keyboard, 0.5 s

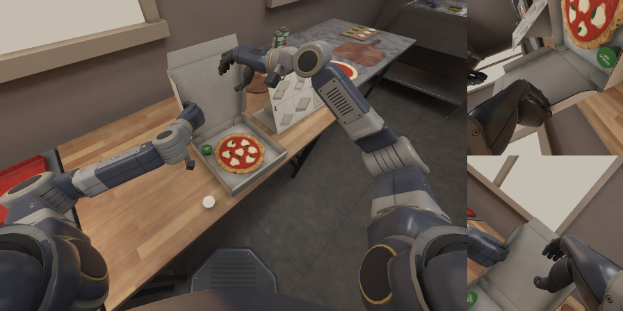R -10 275 491, -47 82 32, -68 -57 46, 49, tips 15 15 125, 21 79 125, 4 79 125, -13 80 122, -28 81 109. L -174 406 471, -56 37 74, -80 -1 -60, 0, tips 15 -39 125, 21 -51 124, 5 -51 125, -13 -51 121, -28 -50 110. Base. Head 0 54. Camera 603, 0 81 59, 100 0 0

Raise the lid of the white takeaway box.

R> a52 r88 w67 e13 j1
